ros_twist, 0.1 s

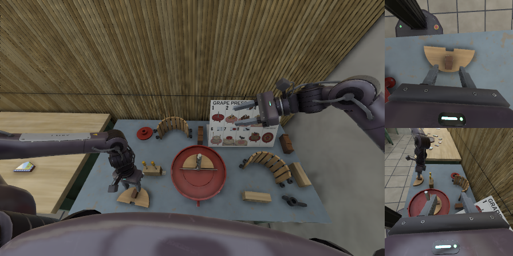R 481 -126 390, 10 85 -51, 98 -1 17, 58. L 259 305 82, -28 3 -96, 8 100 0, 50. Base. Camera 131 8 734, 62 6 -78, 10 -99 0

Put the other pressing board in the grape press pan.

right_twist: {linear: {x: 0.000, y: 0.000, z: 0.000}, angular: {x: 0.00, y: 0.00, z: 0.00}}
right_gripper: {position: 0.058}
left_twist: {linear: {x: -0.022, y: 0.004, z: -0.090}, angular: {x: 0.00, y: 0.00, z: 0.00}}
left_gripper: {position: 0.050}
cmd_vel: {linear: {x: 0.000, y: 0.000}, angular: {z: 0.00}}
